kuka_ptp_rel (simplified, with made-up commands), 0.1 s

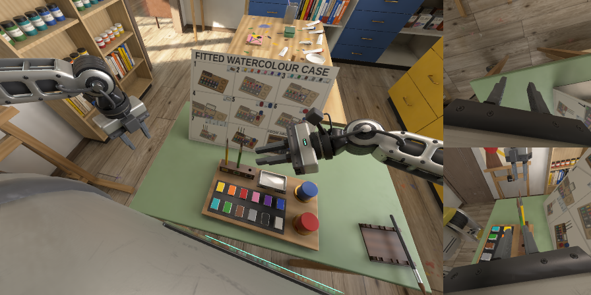R joints 70 44 -96 107 -47 39 100, 348 4 144, -23 85 -48, 96 28 4, 22. L joints 67 90 -85 127 -101 76 -71, 300 360 111, 0 0 -100, 94 -34 0, 44. Torso joints 468. Base. Head 20 56. Camera 107 25 509, 53 19 -83, 34 -94 0

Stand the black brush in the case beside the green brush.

R: PTP_REL {A1 1.80, A2 2.52, A3 -0.97, A4 1.57, A5 -3.40, A6 2.58, A7 -2.27}
L: PTP_REL {A1 -0.02, A2 0.04, A3 -0.02, A4 -0.05, A5 0.02, A6 -0.07, A7 -0.09}
